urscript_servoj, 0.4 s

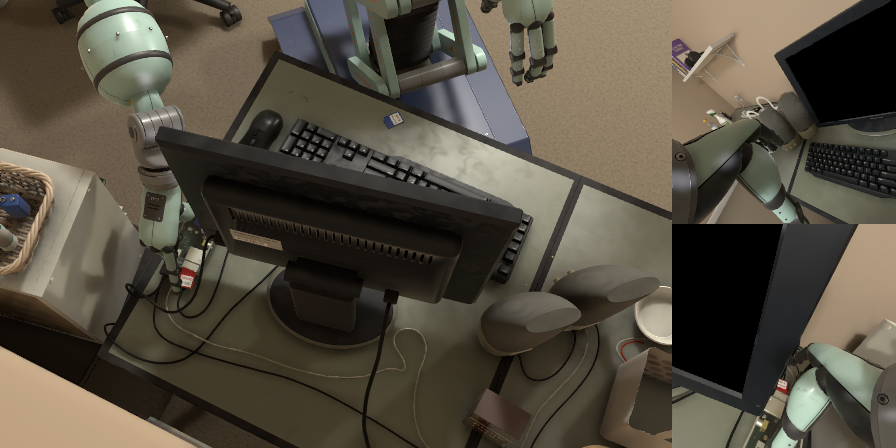R joints 35 83 -45 90 59 -44 61, 542 -592 53, 17 17 -97, 78 -62 3, 89, tips 14 -27 116, 22 114 121, 6 41 64, -10 38 59. L joints 110 6 -81 94 73 -98 85, 506 -92 329, 0 0 -100, -100 0 0, 96, tips 15 12 123, 21 -106 124, 4 -106 125, -13 -107 122. Torso joints 292. Camera 1006 -490 1240, -34 10 -94, 33 94 -2
servoj([0.6090, 1.4473, -0.7940, 1.5695, 1.0345, -0.7737, 1.0577]) # right
rq_move(18) # right
set_thumb([0.014, -0.027, 0.116]) # right
set_index([0.022, 0.114, 0.121]) # right
set_middle([0.006, 0.041, 0.064]) # right
set_ring([-0.010, 0.038, 0.059]) # right
servoj([1.9256, 0.0987, -1.4091, 1.6337, 1.2714, -1.7165, 1.4892]) # left
rq_move(0) # left
set_thumb([0.015, 0.012, 0.123]) # left
set_index([0.021, -0.106, 0.124]) # left
set_middle([0.004, -0.106, 0.125]) # left
set_ring([-0.013, -0.107, 0.122]) # left
set_torso([0.292])

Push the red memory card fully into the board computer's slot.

servoj([0.5590, 1.4485, -0.8037, 1.5729, 1.0085, -0.7099, 1.1693]) # right
rq_move(29) # right
set_thumb([0.013, -0.026, 0.117]) # right
set_index([0.022, 0.115, 0.121]) # right
set_middle([0.006, 0.041, 0.065]) # right
